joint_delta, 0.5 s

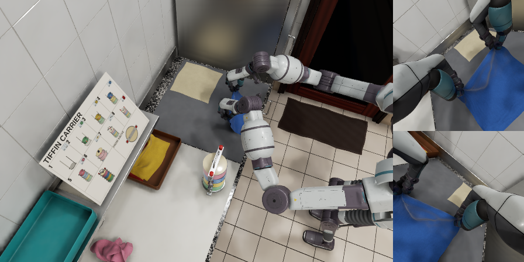R joints 74 31 -31 92 38 -82 19, 870 -219 109, 0 1 -100, 99 17 1, 0, tips 20 46 154, 26 62 155, 7 59 153. L joints 85 19 -54 91 33 -84 41, 841 -40 101, 1 0 -100, -98 21 -1, 0, tips 22 -44 154, 30 -62 155, 6 -56 152. Torso joints 445. Base. Camera 629 892 1519, 20 -47 -86, -92 -39 0

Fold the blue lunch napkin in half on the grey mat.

R510479491436490539476500t504526491i503483494m500495498 L504485489439494540492500t502474491i499518493m500504498 B500500500
